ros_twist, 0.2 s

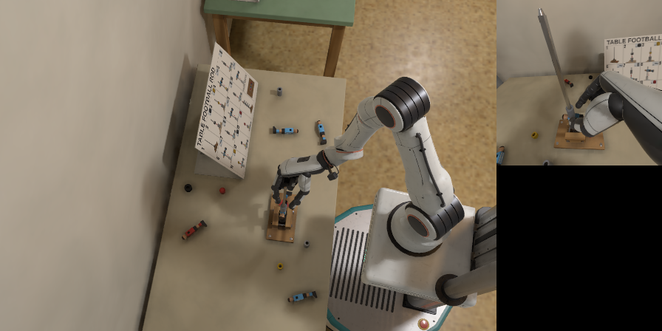R 464 -32 167, 10 63 -77, 99 -14 1, 15, tips 22 40 177, 22 90 178, 10 63 90, -15 60 81, -32 59 73. Base. Camera 403 455 1759, 12 -34 -93, -97 -25 -4

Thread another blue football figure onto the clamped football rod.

twist: {linear: {x: -0.003, y: -0.133, z: 0.044}, angular: {x: 0.00, y: 0.00, z: -0.49}}
gripper: {position: 0.019}
thumb: {thumb_x: -0.001, thumb_y: 0.008, thumb_z: 0.005}
index: {index_x: 0.000, index_y: 0.002, index_z: 0.005}
middle: {middle_x: 0.000, middle_y: -0.008, middle_z: 0.024}
ring: {ring_x: 0.001, ring_y: -0.010, ring_z: 0.028}
little: {little_x: 0.008, little_y: -0.019, little_z: 0.027}
cmd_vel: {linear: {x: 0.000, y: 0.000}, angular: {z: 0.00}}
